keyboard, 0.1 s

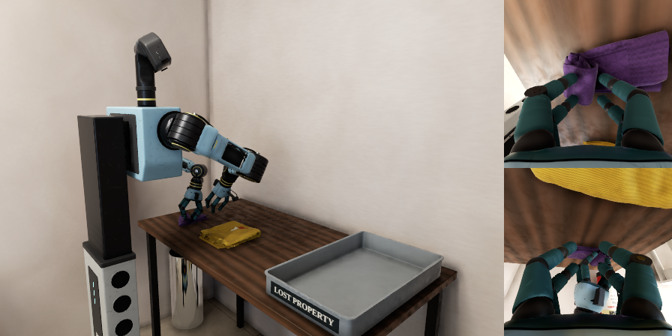R -172 466 1513, -41 87 29, -58 0 -82, 30, tips 18 -23 131, 19 23 131, -19 23 131, -19 -23 131. L -299 527 1568, -23 97 -12, 86 26 45, 29, tips 19 22 131, 19 -22 131, -19 -22 131, -19 22 131. Base. Camera 562, 0 18 98, 100 0 0

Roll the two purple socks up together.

R> x1 L> x1
